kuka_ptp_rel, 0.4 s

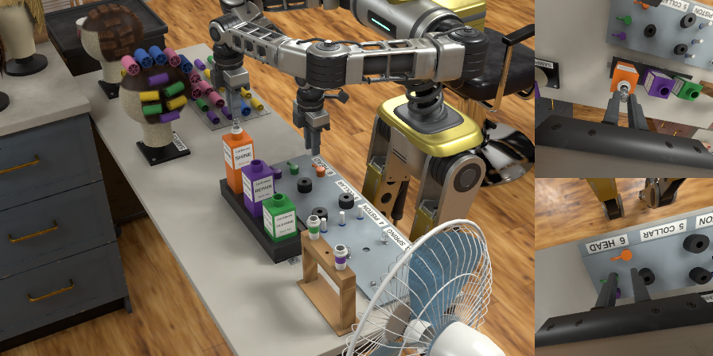R joints 90 30 -124 134 -116 66 -70, 246 -106 877, 0 0 -100, 0 100 0, 25. L joints 95 -10 -91 62 -85 91 -108, 445 -117 1043, 0 0 -100, 0 100 0, 15. Torso joints 469. Base. Camera 1038 1428 1979, -32 -76 -57, -90 44 -7

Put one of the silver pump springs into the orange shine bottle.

L: PTP_REL {A1 -0.28, A2 -0.06, A3 -0.19, A4 -0.41, A5 -0.17, A6 -0.22, A7 -0.36}
L: GRIP(10.6)
